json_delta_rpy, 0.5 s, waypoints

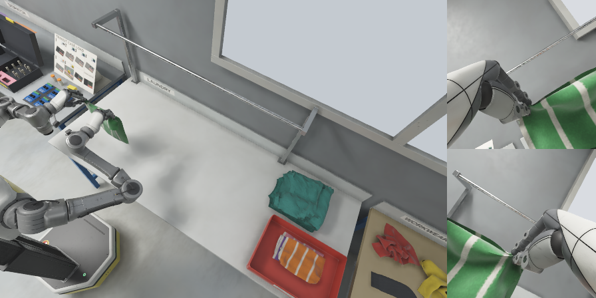R 636 -81 422, 76 11 -63, 64 0 77, 0, tips 17 42 134, 26 54 136, 2 53 134, -11 50 131. L 636 105 421, 76 -10 -64, -64 0 -77, 0, tips 17 -42 135, 26 -55 136, 2 -54 135, -11 -49 131. Base. Camera 185 -933 1461, 50 20 -84, 51 -85 11

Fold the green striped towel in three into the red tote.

{"right": {"position": {"x": 0.5, "y": -0.2, "z": -0.5}, "thumb": {"thumb_x": 5.8, "thumb_y": 43.2, "thumb_z": -24.8}, "index": {"index_x": -8.8, "index_y": -25.4, "index_z": -14.2}, "middle": {"middle_x": 3.3, "middle_y": -11.1, "middle_z": -6.7}, "ring": {"ring_x": 0.2, "ring_y": 1.4, "ring_z": 0.5}}, "left": {"position": {"x": -0.1, "y": 0.0, "z": -0.1}, "thumb": {"thumb_x": 5.8, "thumb_y": -44.1, "thumb_z": -24.8}, "index": {"index_x": -7.5, "index_y": 26.6, "index_z": -14.2}, "middle": {"middle_x": 3.5, "middle_y": 12.4, "middle_z": -7.3}, "ring": {"ring_x": 0.2, "ring_y": -1.6, "ring_z": 0.6}}, "base": {"forward": -0.9, "left": 0.1, "turn_left": 0.0}}
